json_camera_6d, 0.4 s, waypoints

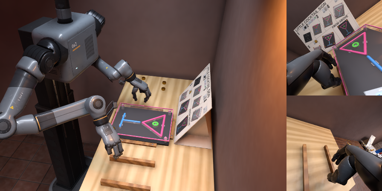R -126 238 1135, -1 80 60, 56 50 -66, 38, tips 17 19 123, 26 74 124, 6 74 125, -13 40 66. L -15 20 1530, -2 81 58, -100 -6 4, 38, tips 17 -19 124, 26 -74 125, 6 -74 124, -13 -40 67. Base. Camera 1006, 1 -81 -59
{"right": {"position": [-0.126, 0.238, 1.135], "rotation": [0.827, -0.336, 0.452, 0.563, 0.502, -0.657], "gripper": 0.038, "thumb": [0.017, 0.019, 0.123], "index": [0.026, 0.074, 0.124], "middle": [0.006, 0.074, 0.125], "ring": [-0.013, 0.040, 0.066]}, "left": {"position": [-0.015, 0.020, 1.530], "rotation": [-0.070, 0.580, -0.811, -0.997, -0.061, 0.043], "gripper": 0.038, "thumb": [0.017, -0.019, 0.124], "index": [0.026, -0.074, 0.125], "middle": [0.006, -0.074, 0.124], "ring": [-0.013, -0.040, 0.067]}, "base": [0.000, 0.000, 0.000]}

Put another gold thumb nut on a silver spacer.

{"right": {"position": [-0.126, 0.238, 1.135], "rotation": [0.827, -0.336, 0.451, 0.563, 0.502, -0.657], "gripper": 0.037, "thumb": [0.017, 0.019, 0.123], "index": [0.026, 0.074, 0.124], "middle": [0.006, 0.074, 0.124], "ring": [-0.013, 0.041, 0.066]}, "left": {"position": [0.068, -0.043, 1.631], "rotation": [0.289, 0.567, -0.771, -0.957, 0.152, -0.246], "gripper": 0.038, "thumb": [0.017, -0.020, 0.124], "index": [0.026, -0.075, 0.125], "middle": [0.006, -0.074, 0.124], "ring": [-0.013, -0.040, 0.066]}, "base": [0.000, 0.000, 0.000]}
